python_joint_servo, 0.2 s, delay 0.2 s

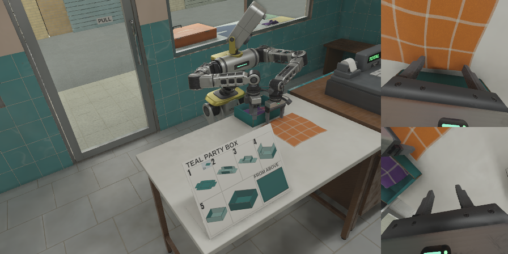R joints 108 45 -98 94 -77 94 -17, 468 -215 984, 0 0 -100, 91 -41 0, 52. L joints 97 7 -103 84 97 -78 72, 444 -30 875, 3 0 -100, -6 -100 0, 91. Torso joints 348. Base. Camera 1422 -1055 1732, -76 37 -54, 50 86 -10
right.servo_j([1.882, 0.781, -1.705, 1.640, -1.344, 1.645, -0.297])
right.gripper.move(0.052)
left.servo_j([1.698, 0.127, -1.793, 1.471, 1.687, -1.369, 1.264])
left.gripper.move(0.091)
torso.move(0.348)
base.move(0.000, 0.000, 0.000)

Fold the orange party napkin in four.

right.servo_j([1.881, 0.781, -1.707, 1.640, -1.344, 1.642, -0.297])
left.servo_j([1.732, 0.233, -1.753, 1.527, 1.703, -1.425, 0.955])
left.gripper.move(0.084)
